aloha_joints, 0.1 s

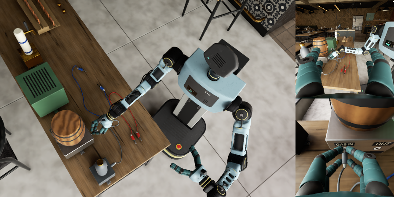R joints 8 12 2 97 -3 -56 108, 601 -344 70, 75 -21 -63, -26 -96 0, 4, tips 19 -10 131, 19 10 131, -19 13 132, -19 -13 132. L joints 42 35 -11 90 -53 91 -147, 471 142 406, -15 -99 -7, -99 15 -2, 112, tips 19 66 131, 19 -66 131, -19 -66 131, -19 66 131. Torso joints 691. Base. Camera 869 61 1683, -37 -17 -91, -64 76 12
[0.726, 0.616, -0.195, 1.566, -0.916, 1.580, -2.559, 1.00, 0.019, 0.066, 0.131, 0.019, -0.066, 0.131, -0.019, -0.066, 0.131, -0.019, 0.066, 0.131, 0.134, 0.201, 0.030, 1.694, -0.046, -0.969, 1.876, 0.04, 0.019, -0.010, 0.131, 0.019, 0.010, 0.131, -0.019, 0.013, 0.132, -0.019, -0.013, 0.132, 0.691, 0.000, 0.000, 0.000]

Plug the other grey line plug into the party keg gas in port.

[0.728, 0.614, -0.197, 1.562, -0.917, 1.580, -2.560, 1.00, 0.019, 0.066, 0.131, 0.019, -0.066, 0.131, -0.019, -0.066, 0.131, -0.019, 0.066, 0.131, 0.150, 0.200, 0.031, 1.660, -0.052, -0.931, 1.878, 0.05, 0.019, -0.011, 0.131, 0.019, 0.011, 0.131, -0.019, -0.024, 0.108, -0.019, 0.024, 0.109, 0.691, 0.000, 0.000, 0.000]
